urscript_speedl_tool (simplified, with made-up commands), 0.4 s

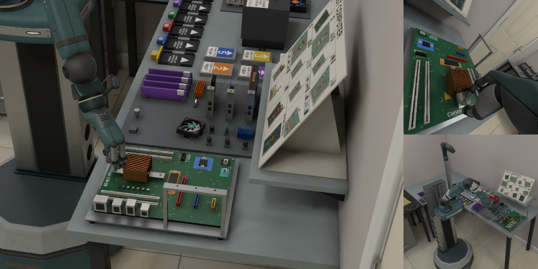R -190 982 1189, 0 100 0, 55 0 -84, 8, tips 11 31 125, 21 63 125, 7 45 69. Base. Camera 1040, 1 60 80, 100 -2 0

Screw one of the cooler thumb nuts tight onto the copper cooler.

speedl(in_tool([0.002, 0.000, 0.001, 0.00, 0.00, 0.00]), a=5)
rq_move(255)
set_thumb([0.014, 0.031, -0.004])
set_index([-0.006, -0.032, -0.008])
set_middle([0.000, 0.000, 0.000])
set_base([0.000, 0.000, 0.000])
